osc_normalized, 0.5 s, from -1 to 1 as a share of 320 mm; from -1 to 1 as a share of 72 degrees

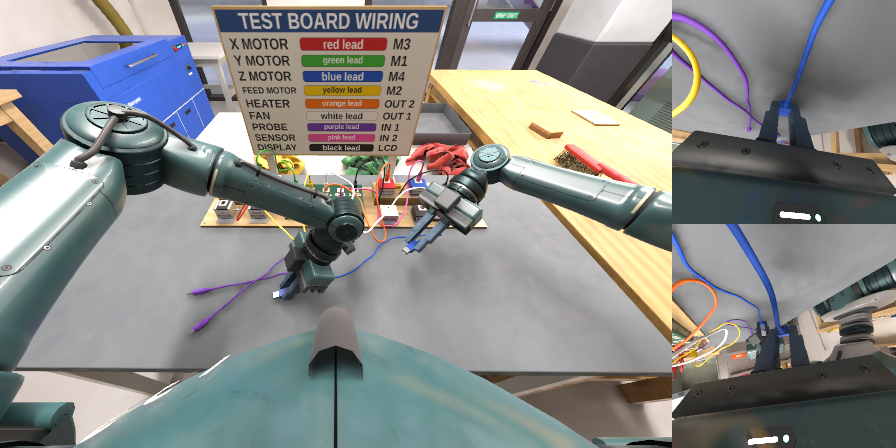R 403 -163 94, -48 67 -57, -82 -57 2, 15. L 339 102 16, -20 56 -81, -94 -34 0, 15. Base. Head 0 47. Camera 108 0 465, 68 0 -73, 0 -100 0

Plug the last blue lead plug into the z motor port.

[0.032, 0.039, 0.057, -0.059, -0.064, 0.142, 0.99, 0.008, 0.020, 0.120, -0.044, -0.013, -0.009, 0.99, 0.000, 0.000, 0.000, 0.000, 0.000]
